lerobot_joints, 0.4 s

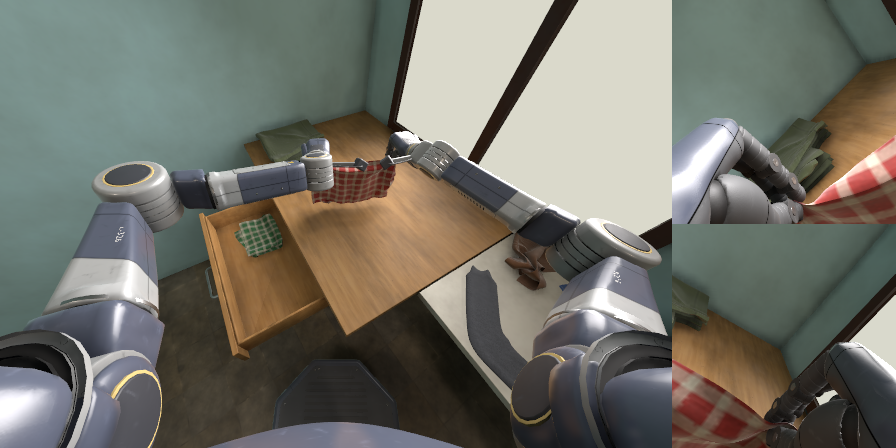R joints 41 75 -86 77 34 -35 47, 714 -172 972, 46 9 -88, 87 17 47, 0, tips 13 37 124, 22 49 125, 8 50 126, -13 47 122, -28 49 109. L joints 16 85 -98 78 20 -66 89, 683 42 972, 46 4 -88, -88 -8 -47, 0, tips 14 -38 125, 23 -49 125, 6 -47 126, -10 -43 56, -22 -42 51. Torso joints 552. Base. Head 0 52. Camera 110 -1 1407, 61 0 -79, 0 -100 0
{"right_j1.pos": 40.7, "right_j2.pos": 75.4, "right_j3.pos": -85.9, "right_j4.pos": 76.9, "right_j5.pos": 33.5, "right_j6.pos": -34.7, "right_j7.pos": 46.7, "right_grip.pos": 0, "right_thumb_x.pos": 13.5, "right_thumb_y.pos": 37.4, "right_thumb_z.pos": 124.1, "right_index_x.pos": 21.6, "right_index_y.pos": 48.5, "right_index_z.pos": 125.1, "right_middle_x.pos": 8.3, "right_middle_y.pos": 50.3, "right_middle_z.pos": 125.8, "right_ring_x.pos": -12.8, "right_ring_y.pos": 46.5, "right_ring_z.pos": 121.6, "right_little_x.pos": -27.7, "right_little_y.pos": 48.6, "right_little_z.pos": 109.3, "left_j1.pos": 16.0, "left_j2.pos": 84.9, "left_j3.pos": -97.8, "left_j4.pos": 77.9, "left_j5.pos": 20.2, "left_j6.pos": -66.1, "left_j7.pos": 88.8, "left_grip.pos": 0, "left_thumb_x.pos": 14.5, "left_thumb_y.pos": -37.9, "left_thumb_z.pos": 125.0, "left_index_x.pos": 23.3, "left_index_y.pos": -48.5, "left_index_z.pos": 125.1, "left_middle_x.pos": 6.0, "left_middle_y.pos": -47.4, "left_middle_z.pos": 125.6, "left_ring_x.pos": -10.0, "left_ring_y.pos": -43.1, "left_ring_z.pos": 55.9, "left_little_x.pos": -21.8, "left_little_y.pos": -42.0, "left_little_z.pos": 51.2, "t1.pos": 552.5, "forward.pos": 0.0, "left.pos": 0.0, "turn_left.pos": 0.0, "pan.pos": 0.1, "tilt.pos": 51.9}

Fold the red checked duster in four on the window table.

{"right_j1.pos": 42.1, "right_j2.pos": 73.5, "right_j3.pos": -87.1, "right_j4.pos": 78.5, "right_j5.pos": 30.4, "right_j6.pos": -34.3, "right_j7.pos": 48.6, "right_grip.pos": 0, "right_thumb_x.pos": 19.6, "right_thumb_y.pos": 74.6, "right_thumb_z.pos": 105.0, "right_index_x.pos": 18.6, "right_index_y.pos": 27.7, "right_index_z.pos": 114.5, "right_middle_x.pos": 5.1, "right_middle_y.pos": 38.4, "right_middle_z.pos": 119.4, "right_ring_x.pos": -12.8, "right_ring_y.pos": 47.2, "right_ring_z.pos": 121.6, "right_little_x.pos": -27.7, "right_little_y.pos": 49.3, "right_little_z.pos": 109.3, "left_j1.pos": 16.3, "left_j2.pos": 83.2, "left_j3.pos": -98.8, "left_j4.pos": 79.2, "left_j5.pos": 18.0, "left_j6.pos": -67.0, "left_j7.pos": 90.6, "left_grip.pos": 0, "left_thumb_x.pos": 20.5, "left_thumb_y.pos": -78.0, "left_thumb_z.pos": 103.0, "left_index_x.pos": 18.4, "left_index_y.pos": -31.4, "left_index_z.pos": 116.5, "left_middle_x.pos": 3.0, "left_middle_y.pos": -28.6, "left_middle_z.pos": 113.9, "left_ring_x.pos": -10.2, "left_ring_y.pos": -43.1, "left_ring_z.pos": 55.5, "left_little_x.pos": -21.3, "left_little_y.pos": -41.2, "left_little_z.pos": 51.8, "t1.pos": 553.7, "forward.pos": 0.0, "left.pos": 0.0, "turn_left.pos": 0.0, "pan.pos": 0.1, "tilt.pos": 51.9}
